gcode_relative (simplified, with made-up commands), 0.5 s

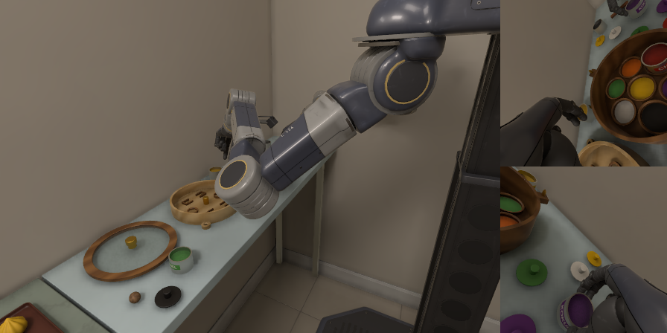R 486 -321 39, 0 0 -100, 98 18 1, 44, tips 15 15 124, 24 73 126, 6 73 125, -9 40 61, -21 40 55. L 540 59 114, 21 17 -96, -62 78 0, 73, tips 15 -3 124, 24 -91 126, 6 -91 125, -10 -40 66, -21 -39 60. Base. Camera 30 731 448, 50 -78 -39, -85 -52 -5

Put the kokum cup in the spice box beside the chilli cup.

T1 G91 G1 X-11.9 Y56.4 Z56.0 A0.1 B0.0 C11.9 S28.5
T1 M100 (ring) -0.4 -0.2 -3.1
T1 M100 (little) -0.4 0.6 -2.1
T2 G91 G1 X0.2 Y-0.1 Z0.3 A0.0 B0.0 C0.0 S72.3
